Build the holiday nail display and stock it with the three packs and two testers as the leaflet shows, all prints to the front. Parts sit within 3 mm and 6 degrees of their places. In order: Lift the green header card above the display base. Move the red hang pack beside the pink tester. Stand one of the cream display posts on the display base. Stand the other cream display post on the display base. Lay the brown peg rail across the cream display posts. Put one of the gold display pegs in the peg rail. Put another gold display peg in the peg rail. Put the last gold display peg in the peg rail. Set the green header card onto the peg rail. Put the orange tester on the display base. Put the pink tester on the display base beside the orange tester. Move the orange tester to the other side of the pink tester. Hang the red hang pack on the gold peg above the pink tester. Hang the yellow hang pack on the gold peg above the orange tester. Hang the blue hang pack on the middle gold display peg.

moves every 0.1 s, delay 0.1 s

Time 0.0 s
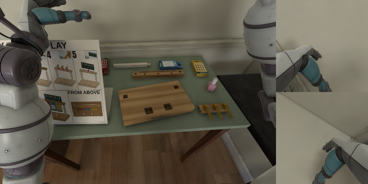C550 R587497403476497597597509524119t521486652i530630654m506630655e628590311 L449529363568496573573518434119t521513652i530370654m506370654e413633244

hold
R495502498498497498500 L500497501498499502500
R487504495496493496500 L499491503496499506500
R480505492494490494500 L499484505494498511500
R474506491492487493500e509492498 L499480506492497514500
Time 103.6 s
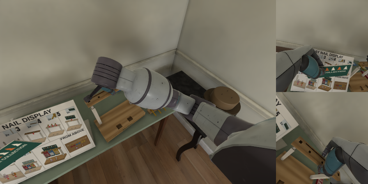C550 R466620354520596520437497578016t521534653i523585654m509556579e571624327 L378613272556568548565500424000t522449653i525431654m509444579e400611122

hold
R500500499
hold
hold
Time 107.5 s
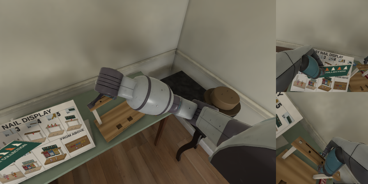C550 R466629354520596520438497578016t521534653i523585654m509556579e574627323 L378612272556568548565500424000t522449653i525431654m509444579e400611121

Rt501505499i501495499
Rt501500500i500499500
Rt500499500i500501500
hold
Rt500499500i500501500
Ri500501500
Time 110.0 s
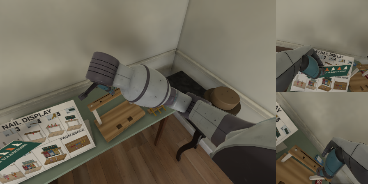C550 R464613352520596520438497578029t521524653i522592655m509554592e566622329 L378613272556568548565500424000t522449653i525431654m509444579e400611121

hold
R509499507502495500500t500503500i500497500
R520499515503490500500t500507500i501493500
R531500521504486500500t500510500i501490500
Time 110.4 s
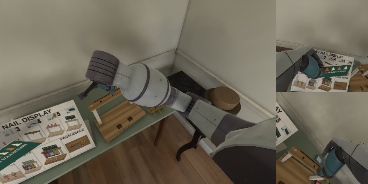C550 R465612353520596521436496576028t521524653i522592655m509554592e568621330 L378613272556568548565500424000t522449653i525431654m509444579e401611121

R536500522505483500500t500510500i501489500
R540501521506482500500t500501500i500497500
R542503518506482500500e578476482
R544505515506483501500t500500501i500498500e581470477
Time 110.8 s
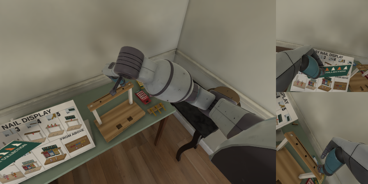C550 R479612362514594532420492559012t522535653i523581655m509554592e593615326 L378612272556568548565500424000t522449653i525431654m509444579e400611121

R545507514506483501500t500503500
R545511511506482500500t500504500
R543512507505482500500t500504499i500497499
R538517502505482500500t500507498i501493498m500500498
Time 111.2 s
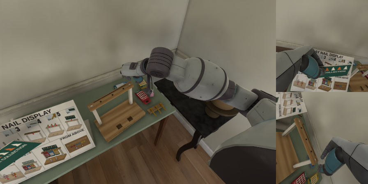C550 R497615368505590543408488536011t521535653i523579655m509554592e626601316 L378612272556568548565500424000t522449653i525431654m509444579e400611121

R533521498506482501500t500499500i500501500m499500501
R529526493506482501500t500502500i500498500m499500500
R525530489505482500500t501505499i501495499m500500497
R522534486505482500500t501510498i501490498
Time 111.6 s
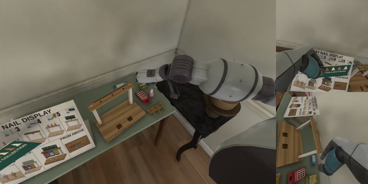C550 R511623368492586551402485510007t521538653i524577654m508554592e648581303 L378612272556568548565500424000t522449653i525431654m509444579e400611121

R519537483505482500500t499498501i499504501m500500502
R518538482505481500500t499494502m500500503
R516537483505482500500
R514530488504486500500
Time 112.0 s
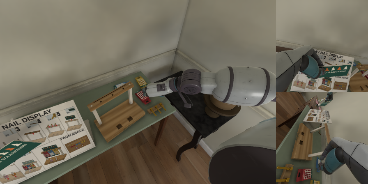C550 R519638361479582554403486482004t521540653i524576654m509554592e656565298 L378612272556568548565500424000t522449653i525431654m509444579e400611121

R511524492503489500500m500500501 Lt501491497i502510497
R510520494503490500500
R509522495503490500500
R509526499503490500500
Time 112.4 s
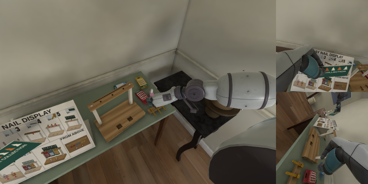C550 R524649357469578554407488465008t521537653i523578655m509554593e658561297 L378612272556568548565500424000t522449653i525431654m509444579e400611121

R507530501503490500500
R504529503502493500500e496528494
R500525503e495527495
R499515502
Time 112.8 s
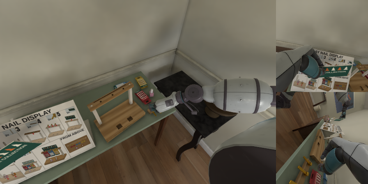C550 R527661357462576553413489453008t521537654i523578655m509554593e657569295 L378612272556568548565500424000t522449653i525431654m509444579e400611121

hold
R501500500
hold
hold
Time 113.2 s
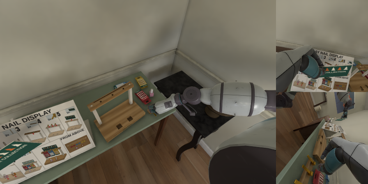C550 R527665358462576553413489452008t521537654i523578655m509554593e656573295 L378612272556568548565500424000t522449653i525431654m509444579e400611121

R500500500
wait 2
R499508502
R498515505
R498518506499499500500
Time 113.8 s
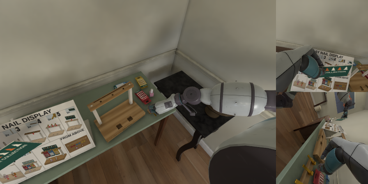C550 R527666358462576553413490452008t521537654i523578655m509554593e656574295 L378612272556568548565500424000t522449653i525431654m509444579e400611122

R498515505
R498513503
R498509501
R499505501
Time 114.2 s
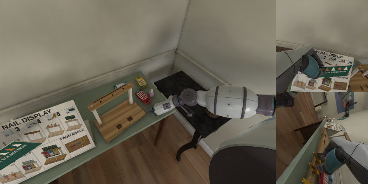C550 R525673360461576552413489452008t521537654i523578655m509554593e653581294 L378612272556568548565500424000t522449653i525431654m509444579e400611121

R500502500
hold
hold
hold
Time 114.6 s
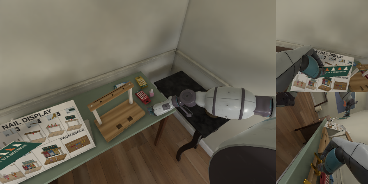C550 R525674360462576552413489452008t521537653i523578655m509554593e653582294 L378612272556568548565500424000t522449653i525431654m509444579e400611121

Rt500503500i500498500
Rt500506500i500495500
hold
Rt500506500i501495500
Rt500505500i501495500
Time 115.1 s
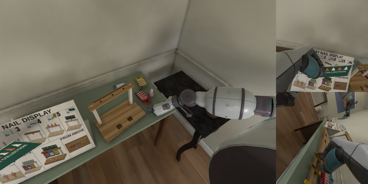C550 R525674360462576552413489452002t521542654i524575655m509554593e653582294 L378613272556568548565500424000t522449653i525431654m509444579e400611121

Rt500500499i500497500
Rt500504498i500496498m500500499 Lt502490497
Rt501509497i501492497m500500496
Rt502513496i502490496
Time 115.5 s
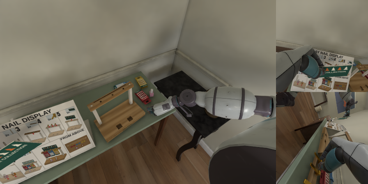C550 R525674360462576552413489452000t521543653i524572655m509554593e653582294 L378613272556568548565500424000t522449653i525431654m509444579e400611121

Rm500500496
R500500500500500501500m500500496
R500499501498500501500t501511497m500500496
R501498501495500502500i501490497m500500496
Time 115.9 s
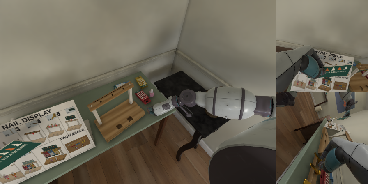C550 R525674360461576552413489452000t521545653i525572654m509554588e653583294 L378612272556568548565500424000t522449653i525431654m509444579e400611121

R501496503494500502500
R501494502495500503500m500500496
R501488502497500503500
R501483500m500500496
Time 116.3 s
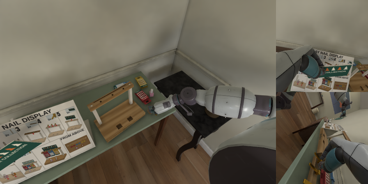C550 R526672361459579546414482453000t521545653i524572655m509554584e652584294 L378613272556568548565500424000t522449653i525431654m509444579e400611121

R499477499502500499500
R498477498504500498500m500501498
R499486499e504484504
hold
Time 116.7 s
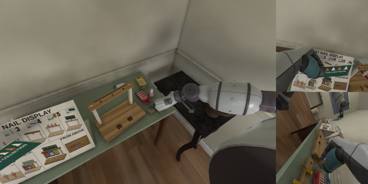C550 R525664360459578547414483453000t521545653i524572655m509555580e655577295 L378612272556568548565500424000t522449653i525431654m509444579e400611121

hold
R500500500
R497496500
R489487500500499499500
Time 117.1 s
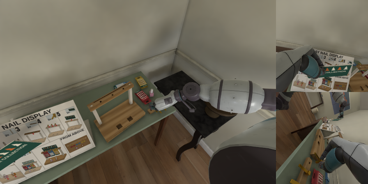C550 R525663360459578548414484452000t521545653i524572655m509555579e655575295 L378612272556568548565500424000t522449653i525431654m509444579e400611121

R480477500
R472468499500499499500
R468463498500499499500
R467460495501498499500
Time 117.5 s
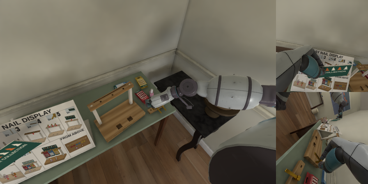C550 R518654360459578547414485451000t521545653i524572655m509555579e653575299 L378612272556568548565500424000t522449653i525431654m509444579e400611121

R468461492
R469460489500498500500
R468461487500497500500
R467462489501497499500e482510519
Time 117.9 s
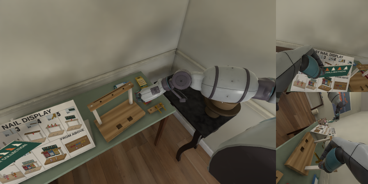C550 R504637357459578547415486449000t521545653i524572655m509555579e649576305 L378612272556568548565500424000t522449653i525431654m509444579e400611121

R464464491e477514523
R462465493500498499500
R461468493500497499500
R459470492
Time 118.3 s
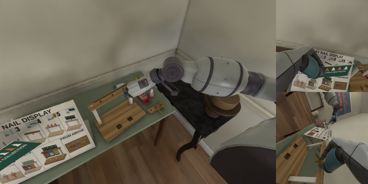C550 R488621353458579546417488446000t521545653i524572655m509555579e639582315 L378612271556568548565500424000t522449653i525431654m509444579e400611121

R456477489501498499500
R454484485501498499500t503510497i502489496m500501499
R454491483501498499500
R458501482
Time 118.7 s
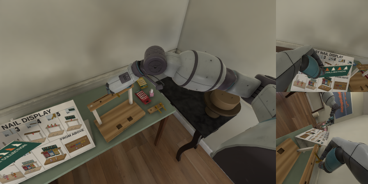C550 R470611348458579545419490443000t521545653i524572655m509556579e620592327 L378612272556568548565500424000t522449653i525431654m509444579e400611121

R466508484500498500500
R481516489
R494517496
R501511499
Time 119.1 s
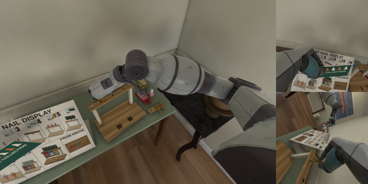C550 R456614342458579544420491441000t522545653i524572654m509556578e606600332 L378612272556568548565500424000t522449653i525431654m509444579e401611121

hold
R500500499
hold
hold
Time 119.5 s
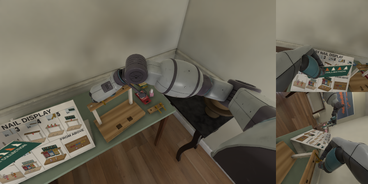C550 R455617341457579544420490441000t522545653i524572654m509556578e606602331 L378612272556568548565500424000t522449653i525431654m509444579e400611121

hold
R500505501499499501500
R499509501498499502500
R500508501498499502500
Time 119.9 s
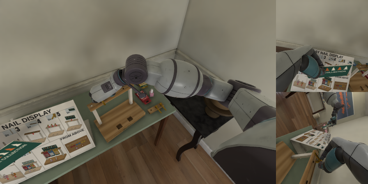C550 R455617341457579544421490440000t522545653i524572654m509556578e606602330 L378612272556568548565500424000t522449653i525431654m509444579e400611121

hold
R500500500
hold
hold
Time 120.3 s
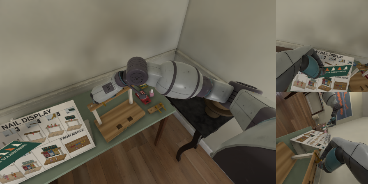C550 R455619342455579542421487440000t522545653i524572654m509556578e607603329 L378612272556568548565500424000t522449653i525431654m509444579e400611121

hold
R500501500
R500502500
R500503500
R500504500
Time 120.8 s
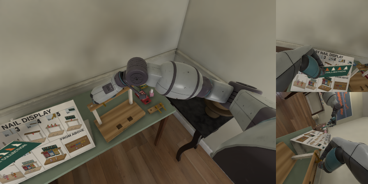C550 R455620341455579542421487440000t522545653i524572654m509556578e607603329 L378612272556568548565500424000t522449653i525431654m509444579e400611121

hold
hold
hold
hold
hold
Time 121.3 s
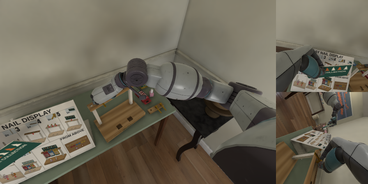C550 R455621341455579542421487440000t522545653i524572654m509556578e607603329 L378612272556568548565500424000t522449653i525431654m509444579e400611121

R500505500501501499500
R500509500501502499500
R500507500
hold
hold
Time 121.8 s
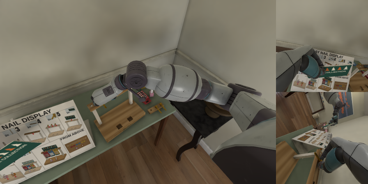C550 R455623342457579543420488441000t522545653i524572654m509556578e607604328 L378612271556568548565500424000t522449653i525431654m509444579e400611121

hold
Rt501505499i501495499
Rt500499500i500499500
Ri500501500
hold
Rt501500500i500501500
Rt501499500i500501500
